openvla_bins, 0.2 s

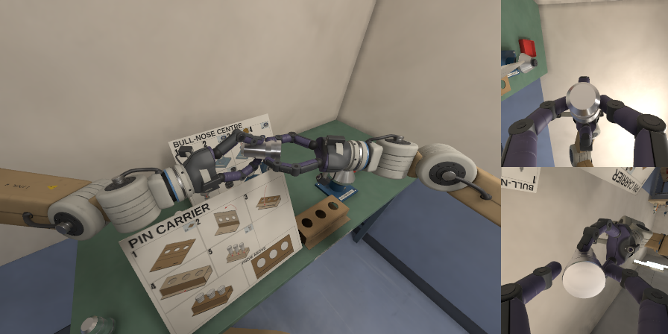R 43 -33 374, -100 -7 7, -10 66 -75, 52, tips 0 -36 146, 0 33 146. L 14 -34 374, 82 -37 43, 0 -75 -66, 28, tips 0 22 145, 0 -22 146. Base. Head 3 41. Camera 610, 0 -75 -66

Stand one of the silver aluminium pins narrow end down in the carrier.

128 128 128 128 128 128 117 128 128 128 128 128 128 128 128 128 128 128 128 27 128 128 128 128 128 128 128 128 128 128 128
